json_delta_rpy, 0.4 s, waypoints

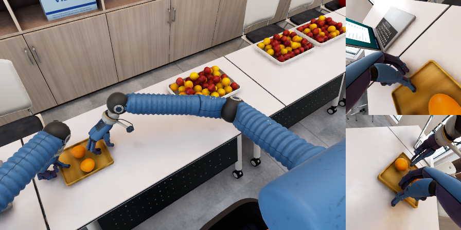R 726 201 770, 0 0 -100, 0 100 0, 43, tips 14 12 144, 23 72 141, 6 69 142, -9 32 68. L 725 399 768, 0 -18 -98, 0 -98 18, 41, tips 15 -10 144, 24 -66 142, 6 -67 142, -9 -32 69. Camera 127 282 1659, 52 -37 -77, -55 -84 4

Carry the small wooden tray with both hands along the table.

{"right": {"position": {"x": 0.2, "y": -0.2, "z": -0.2}, "rotation": {"roll": 0.4, "pitch": 0.0, "yaw": 0.0}, "grip": 0.51, "thumb": {"thumb_x": 0.0, "thumb_y": -9.4, "thumb_z": -1.5}, "index": {"index_x": 0.1, "index_y": 6.5, "index_z": 1.1}, "middle": {"middle_x": 0.0, "middle_y": 9.5, "middle_z": 0.1}, "ring": {"ring_x": 0.0, "ring_y": -0.5, "ring_z": 1.8}}, "left": {"position": {"x": -0.1, "y": 0.2, "z": -0.3}, "grip": 0.32, "thumb": {"thumb_x": 0.0, "thumb_y": -5.3, "thumb_z": 0.1}, "index": {"index_x": 0.0, "index_y": -2.7, "index_z": 0.0}, "middle": {"middle_x": -0.1, "middle_y": -0.3, "middle_z": 0.0}, "ring": {"ring_x": 0.0, "ring_y": 0.3, "ring_z": 1.1}}}
